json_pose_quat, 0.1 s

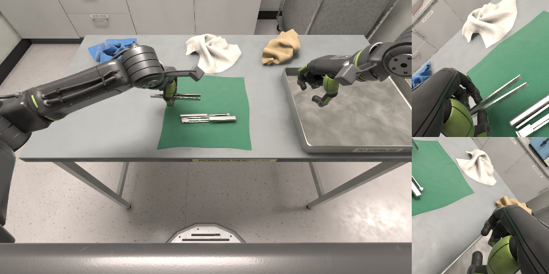R 456 -267 942, 1 0 -100, 91 42 1, 16, tips 17 25 106, 17 69 108, 6 43 74, -10 41 66, -21 40 59. L 512 98 874, 0 -1 -100, -100 5 0, 5, tips 18 -31 107, 19 -56 108, 7 -45 63, -10 -42 56, -22 -42 51. Base. Head 0 58. Camera 91 -1 1325, 53 0 -85, 0 -100 0
{"right": {"position": [0.456, -0.267, 0.942], "rotation": [0.006, 0.540, 0.842, 0.004], "gripper": 0.016, "thumb": [0.017, 0.025, 0.106], "index": [0.017, 0.069, 0.108], "middle": [0.006, 0.043, 0.074], "ring": [-0.010, 0.041, 0.066], "little": [-0.021, 0.040, 0.059]}, "left": {"position": [0.512, 0.098, 0.874], "rotation": [0.003, 0.690, -0.724, 0.001], "gripper": 0.005, "thumb": [0.018, -0.031, 0.107], "index": [0.019, -0.056, 0.108], "middle": [0.007, -0.045, 0.063], "ring": [-0.010, -0.042, 0.056], "little": [-0.022, -0.042, 0.051]}, "base": [0.000, 0.000, 0.000], "head": [-0.002, 1.013]}

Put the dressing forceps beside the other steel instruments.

{"right": {"gripper": 0.017, "thumb": [0.017, 0.024, 0.107], "index": [0.017, 0.070, 0.107]}, "left": {"position": [0.500, 0.061, 0.869], "rotation": [0.003, 0.705, -0.709, 0.001], "gripper": 0.000, "thumb": [0.017, -0.034, 0.104], "index": [0.020, -0.050, 0.105], "ring": [-0.011, -0.042, 0.057], "little": [-0.021, -0.041, 0.052]}}
